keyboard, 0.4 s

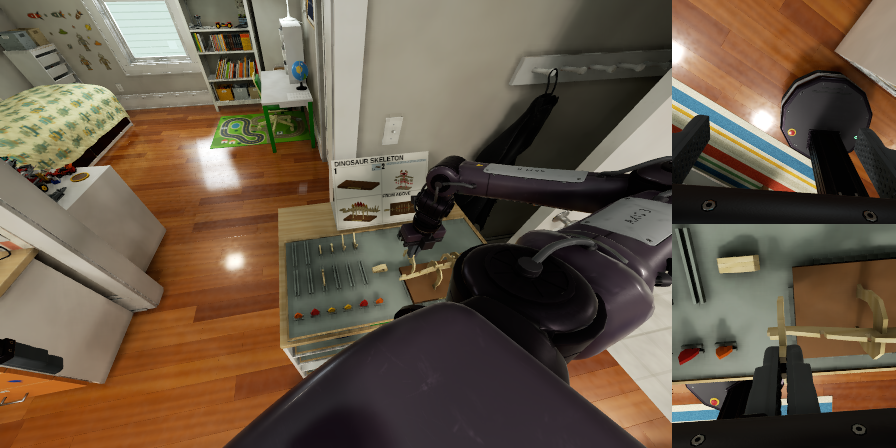R 237 574 394, -1 100 -1, 98 1 18, 4. L -447 368 24, 0 100 0, 77 0 64, 110. Base. Head -40 48. Camera 1588, 0 75 67, 100 0 0

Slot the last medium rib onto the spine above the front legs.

R> d87 r14 w2 x4
